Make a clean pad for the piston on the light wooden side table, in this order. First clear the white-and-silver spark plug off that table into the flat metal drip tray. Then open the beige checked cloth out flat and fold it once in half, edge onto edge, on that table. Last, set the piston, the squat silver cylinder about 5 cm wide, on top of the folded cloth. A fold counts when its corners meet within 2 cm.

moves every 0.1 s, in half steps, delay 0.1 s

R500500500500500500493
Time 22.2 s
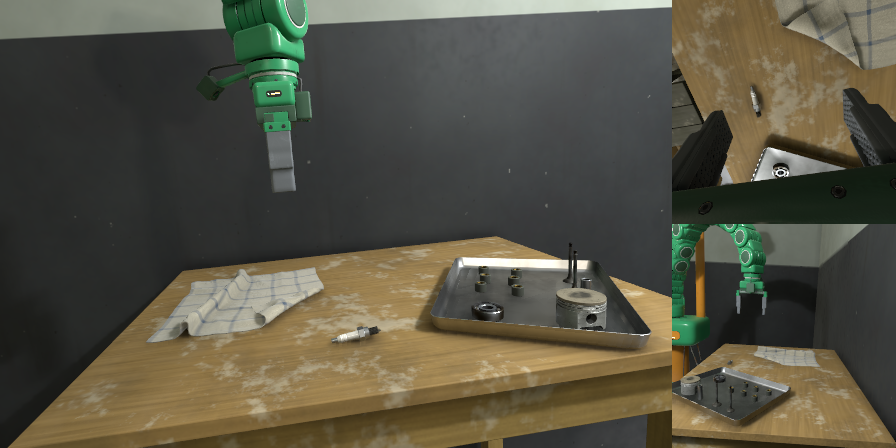C509 R483507384501600500488500599094e458401334

R506508496
R516522488500500500476
R532542477
R545562467500500500477
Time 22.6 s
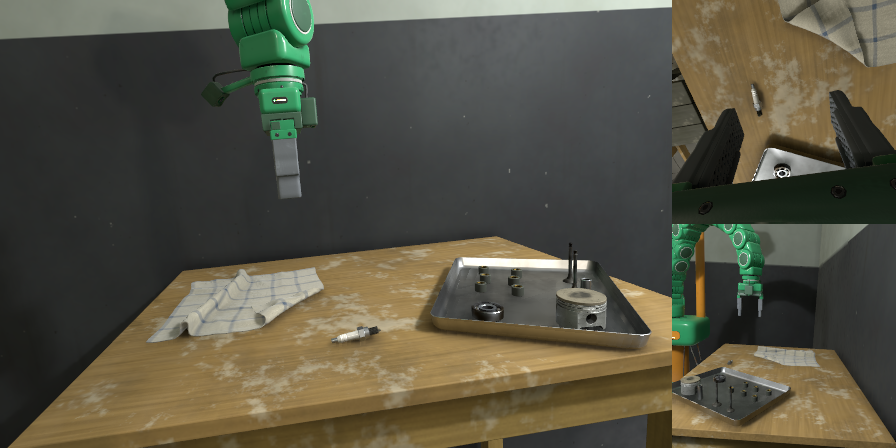C509 R487512381501600500487500599069e461404334

R555576461
R563582459502500500482
R559582461
R551584465
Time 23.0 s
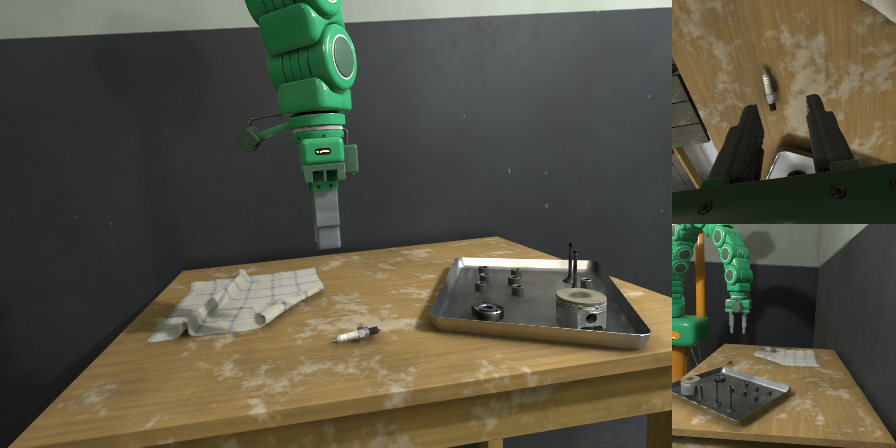C509 R501533372500600500487500599038e474415332

R535574473
R520554486
R508528494
R502510500
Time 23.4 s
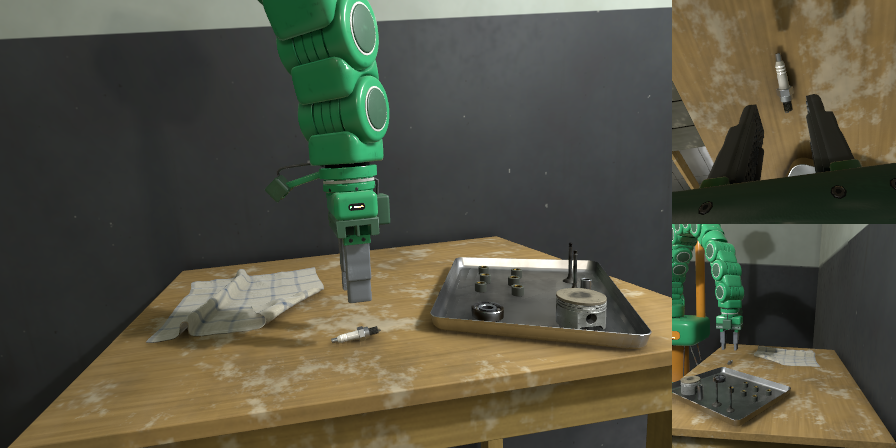C509 R505543369500600500487500599038e481423333

hold
hold
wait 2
R500518500
R500538500
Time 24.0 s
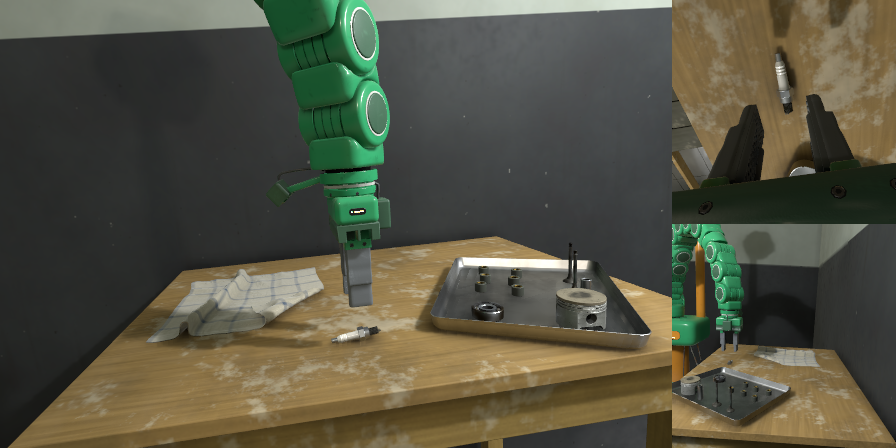C509 R505543369500600500487500599038e481424334

R500550500
R500554498
R500544498
R500530500
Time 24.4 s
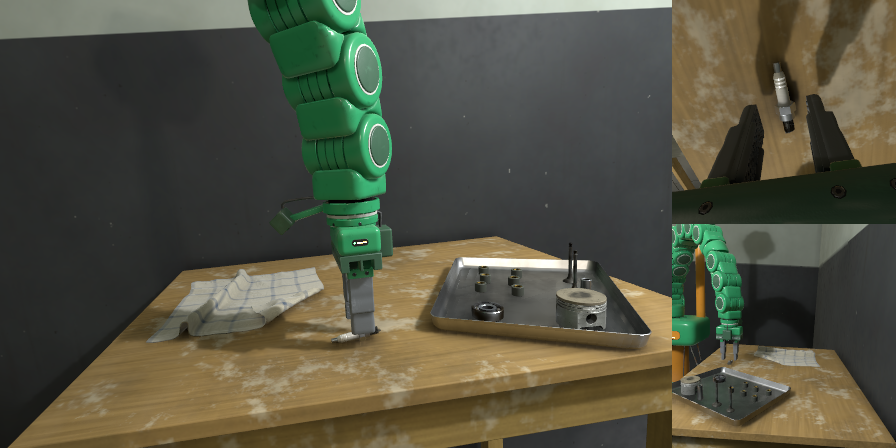C509 R505555369500600500487500599038e483433337

R500514502
hold
hold
R500500500500500500462
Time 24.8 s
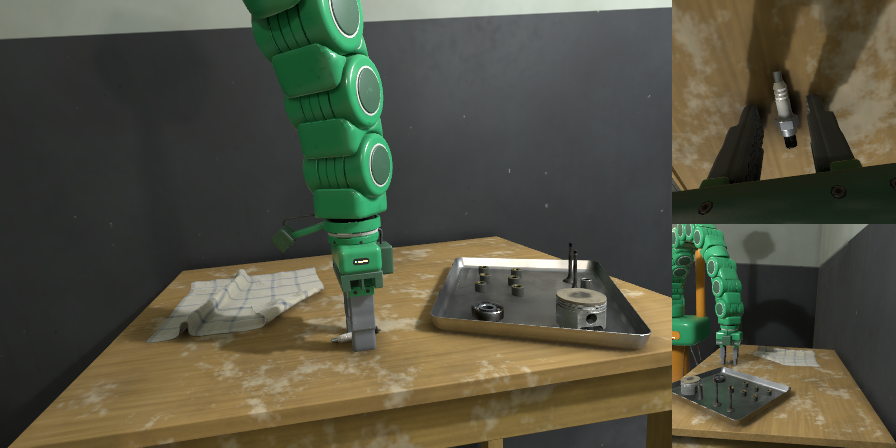C509 R505557369500600500487500599038e483434338

hold
R500498502
R502494502
R506480502
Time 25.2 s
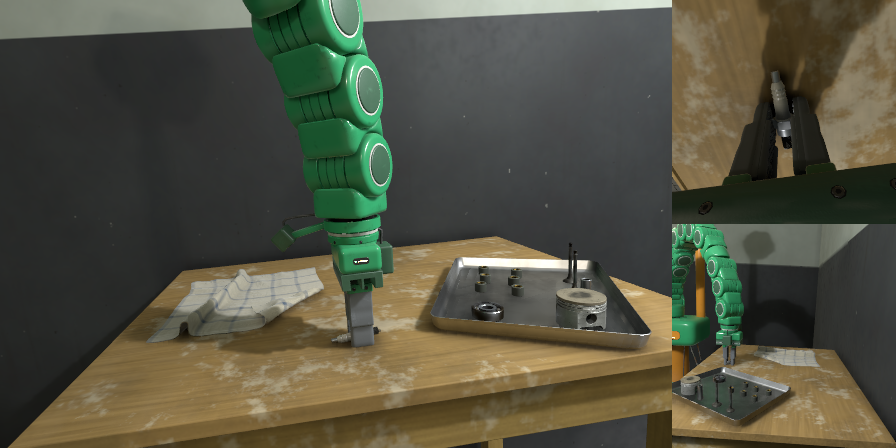C509 R505557369500600500487500599017e483434338

R510462506
R524444513500496500500
R538438519500488500500
R561452531500474500500
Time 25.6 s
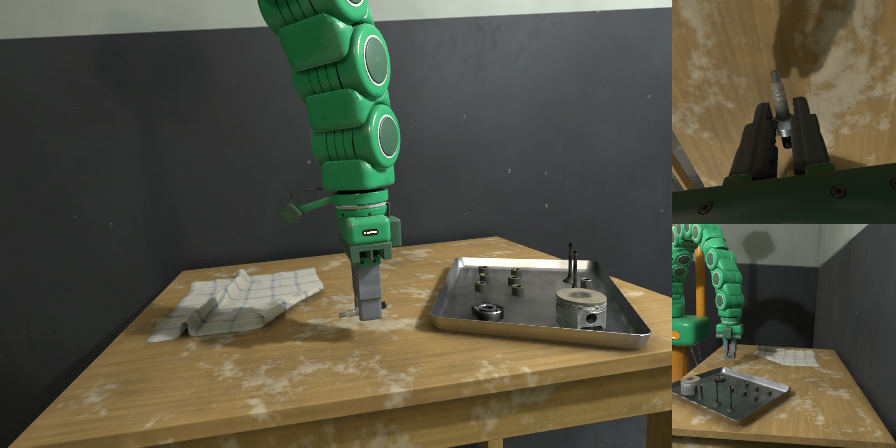C509 R510546372500600500483500599017e484427335

R583472544500460500500
R595490548500452500500
R597500548500452498500
R591502546500454498500
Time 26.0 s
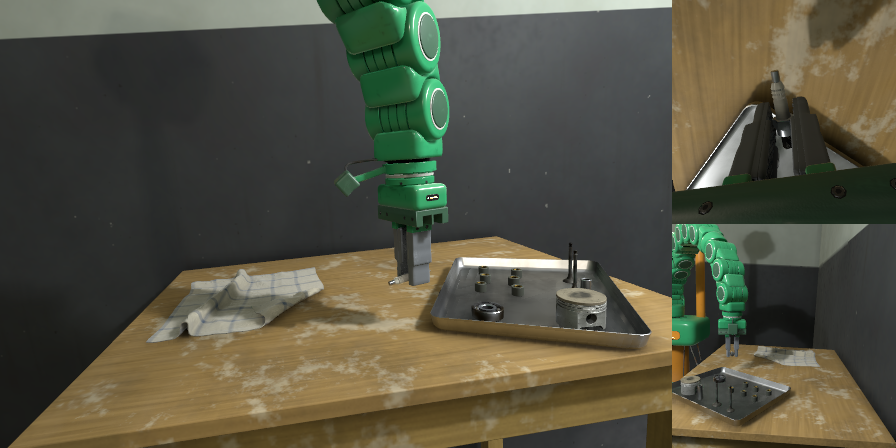C509 R530542382499600500452500588017e496434340

R583504542500456498500
R575506538502460498500
R563520533502468498500
R545534523502478498500
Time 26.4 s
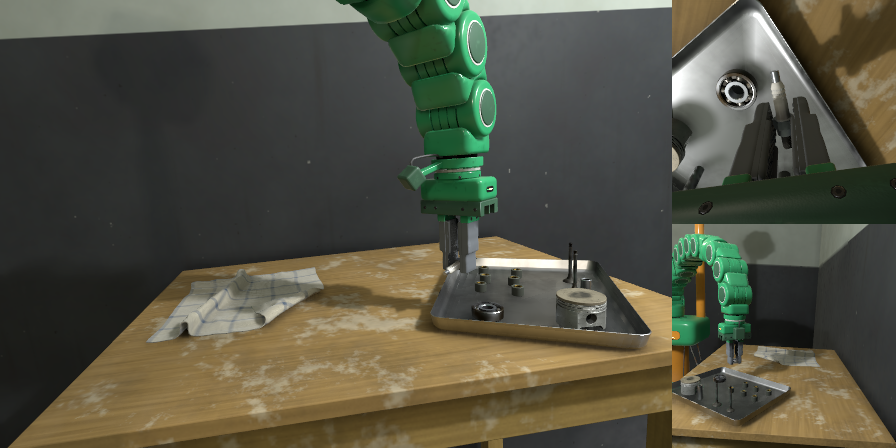C509 R546543390499600499428500570017e504448346

R522552514502488498500
R506560504
R500548500
R500528500500500500500
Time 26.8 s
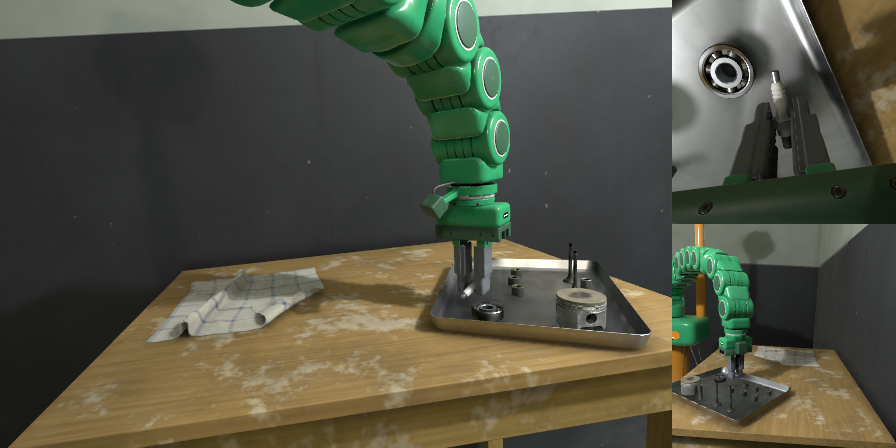C509 R549555392500600500425500566017e507458348

hold
hold
hold
R500500500
R500500500500500500511
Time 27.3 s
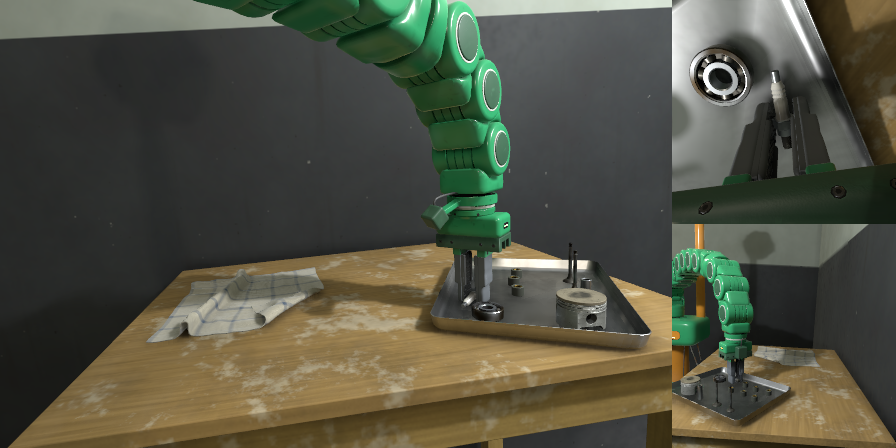C509 R549556392500600500425500566017e507459348

hold
hold
hold
R500492500
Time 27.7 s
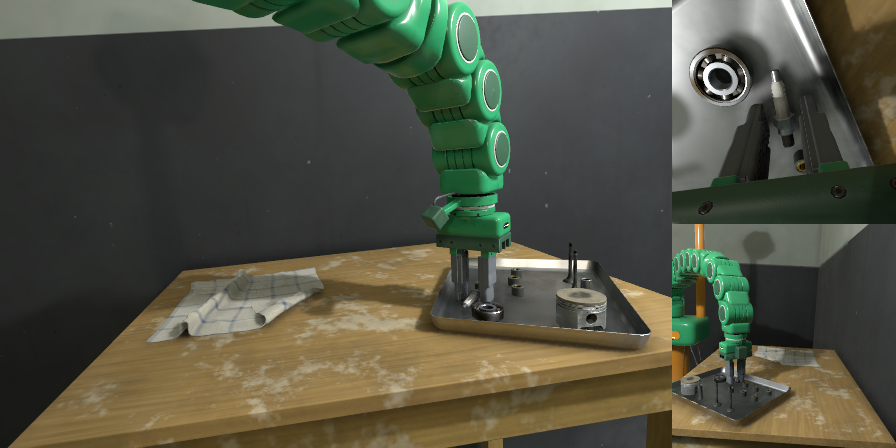C509 R549556392500600500425500566028e507459348

R500474500
R500448500
R498420500
R490414502500498500500
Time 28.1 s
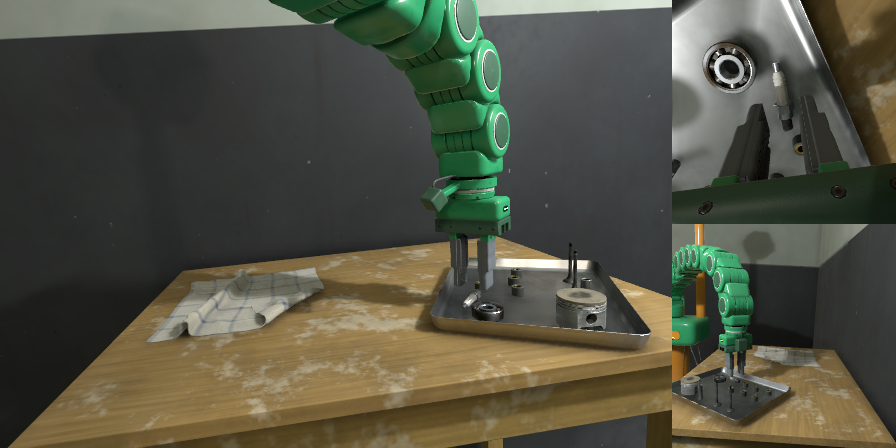C509 R549545392500600500425500566028e506451346

R468432503500496500500
R438458507498494500500
R408484512498492500500
R390504516498488500500
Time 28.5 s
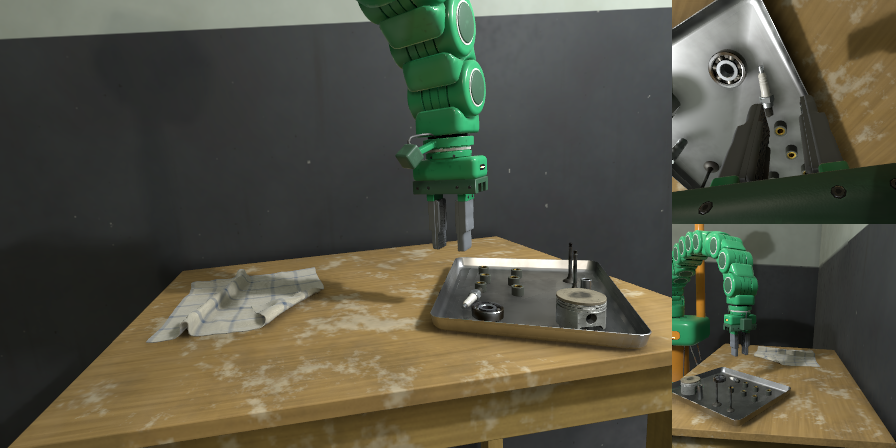C509 R536535394501600500422501562028e497438346

R382508515498488500500
R380512515500488500500
R380510517500488500500
R382510515500488500500
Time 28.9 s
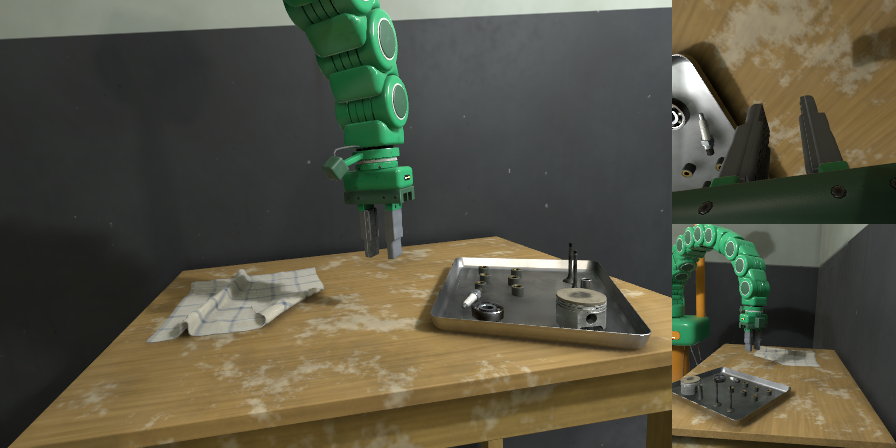C509 R510537397502600500416502555028e479431350

R378512515498488500500
R382510517498488500500
R380510517498488500500
R386512515500490500500
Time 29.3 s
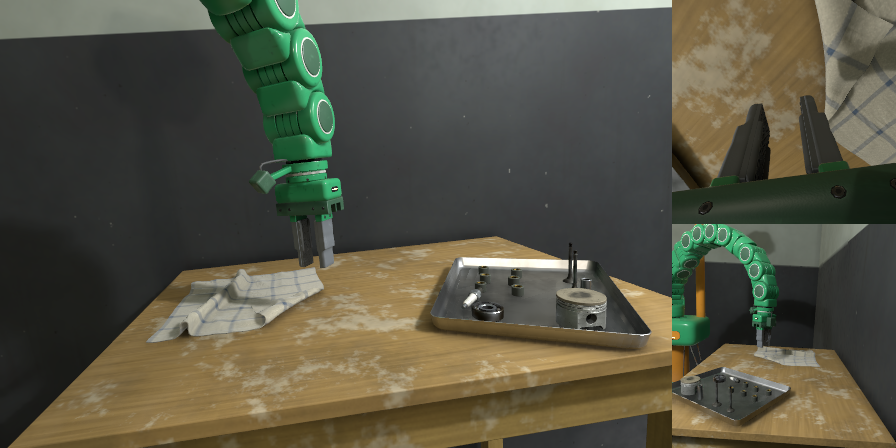C509 R480540401504600498411504546028e460428355

R398518514500492500500
R414526510500494502500
R438530507500496502500
R462524503
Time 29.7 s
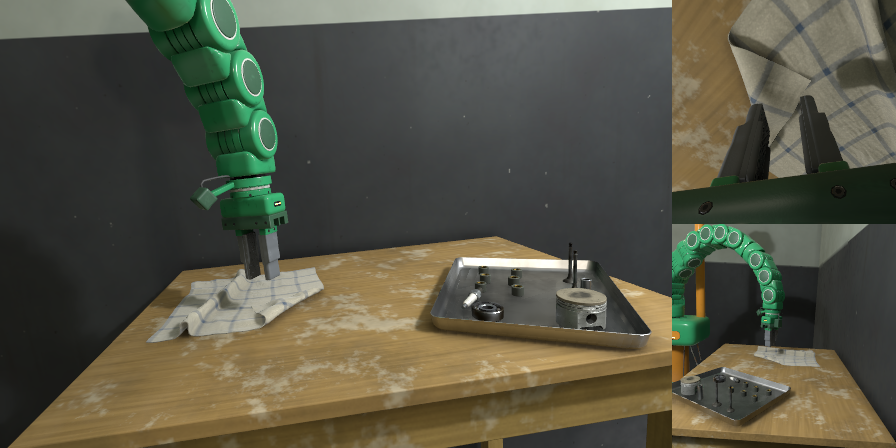C509 R465545403504600499409504542028e446430359

R482512502
hold
hold
hold
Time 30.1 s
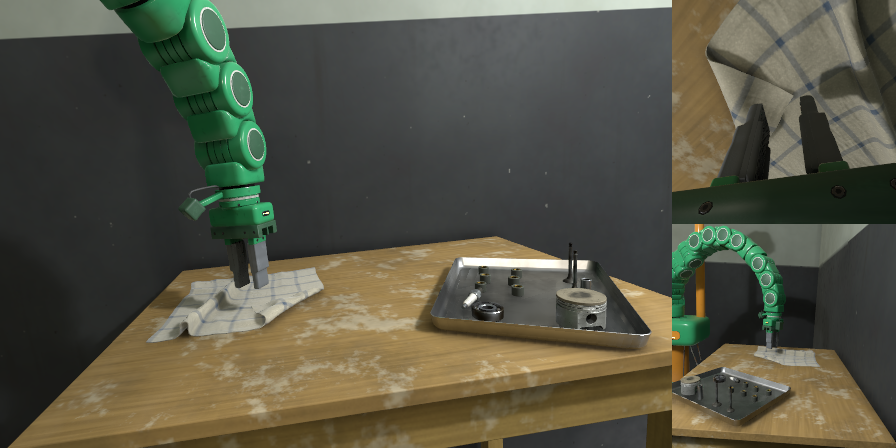C509 R462547403503600499409504542028e444431360

hold
R502514500500500502500
R502530500
R502536500502500504500
R502534502
